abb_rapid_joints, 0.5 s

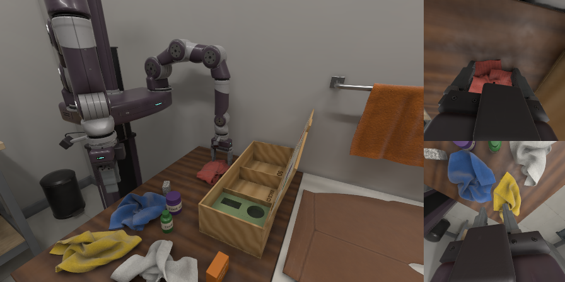R joints 26 44 -7 136 1 7 -72, 333 -318 191, 0 0 -100, 71 -70 0, 36. L joints 6 61 25 93 5 0 79, 401 222 16, 1 0 -100, 100 0 1, 82. Torso joints 836. Base. Camera 813 -585 532, -46 79 -41, 87 50 -1
T_ROB_R: MoveAbsJ [25.5,43.7,-6.7,136.1,1.3,6.7,-72.4], vmax, fine, tool0;
T_ROB_R: g_MoveTo 36.3;
T_ROB_L: MoveAbsJ [5.6,61.4,25.0,92.9,4.7,-0.1,79.4], vmax, fine, tool0;
T_ROB_L: g_MoveTo 81.9;
Set_torso [836.0];
Set_base [0.0,0.0,0.0];

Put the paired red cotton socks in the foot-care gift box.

T_ROB_R: MoveAbsJ [25.5,43.7,-6.7,136.1,1.3,6.7,-72.3], vmax, fine, tool0;
T_ROB_L: MoveAbsJ [5.6,61.9,24.1,93.3,4.7,0.0,79.4], vmax, fine, tool0;
T_ROB_L: g_MoveTo 74.0;
Set_base [0.0,0.1,0.0];
